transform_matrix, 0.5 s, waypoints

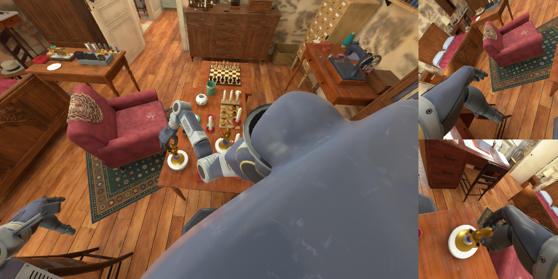R 499 -174 205, -1 0 -100, 17 99 0, 23, tips 15 26 125, 25 62 126, 7 65 126, -10 41 66, -21 39 59. L 421 240 385, 0 0 -100, -100 0 0, 96, tips 15 12 123, 21 -106 124, 4 -106 125, -13 -107 122, -28 -104 102. Base. Head -45 57. Camera 84 -49 872, 38 -38 -84, -71 -71 0
right matrix: -0.985 0.170 -0.007 0.499 0.170 0.985 -0.002 -0.174 0.007 -0.003 -1.000 0.205; gripper: 0.023; thumb: 0.015 0.026 0.125; index: 0.025 0.062 0.126; middle: 0.007 0.065 0.126; ring: -0.010 0.041 0.066; little: -0.021 0.039 0.059
left matrix: 0.000 -1.000 -0.003 0.421 -1.000 0.000 -0.002 0.240 0.002 0.003 -1.000 0.385; gripper: 0.096; thumb: 0.015 0.012 0.123; index: 0.021 -0.106 0.124; middle: 0.004 -0.106 0.125; ring: -0.013 -0.107 0.122; little: -0.028 -0.104 0.102
base: 0.000 0.000 0.000
head: -0.785 1.001

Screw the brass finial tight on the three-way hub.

right matrix: -0.351 0.936 -0.002 0.498 0.936 0.351 0.001 -0.173 0.002 -0.001 -1.000 0.206; gripper: 0.005; thumb: 0.016 0.041 0.121; index: 0.023 0.056 0.123; middle: 0.006 0.057 0.123; ring: -0.010 0.041 0.062; little: -0.021 0.039 0.056
left matrix: 0.000 -1.000 -0.001 0.421 -1.000 0.000 -0.001 0.240 0.001 0.001 -1.000 0.385
